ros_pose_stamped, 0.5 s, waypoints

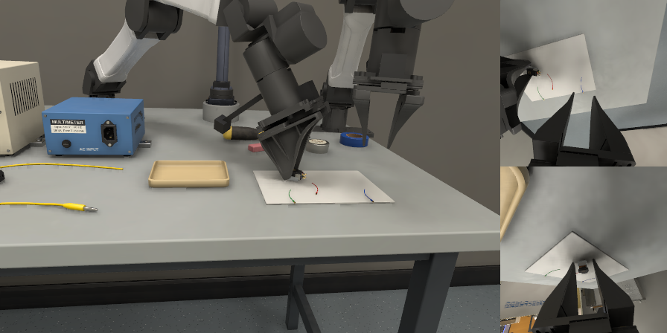R 437 138 17, 21 47 -86, -91 42 1, 31. L 474 261 84, 12 -4 -99, 31 95 0, 31. Camera 989 62 214, -94 2 -33, 1 100 5
right_pose: {position: {x: 0.4374, y: 0.1383, z: 0.0172}, orientation: {x: -0.520, y: 0.811, z: 0.147, w: 0.223}}
right_gripper: {position: 0.0309}
left_pose: {position: {x: 0.4742, y: 0.2607, z: 0.0836}, orientation: {x: 0.159, y: 0.985, z: -0.008, w: 0.063}}
left_gripper: {position: 0.0313}

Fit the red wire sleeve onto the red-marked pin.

right_pose: {position: {x: 0.4376, y: 0.1386, z: 0.0168}, orientation: {x: -0.520, y: 0.811, z: 0.147, w: 0.223}}
right_gripper: {position: 0.0186}
left_pose: {position: {x: 0.4741, y: 0.2608, z: 0.0837}, orientation: {x: 0.159, y: 0.985, z: -0.008, w: 0.063}}
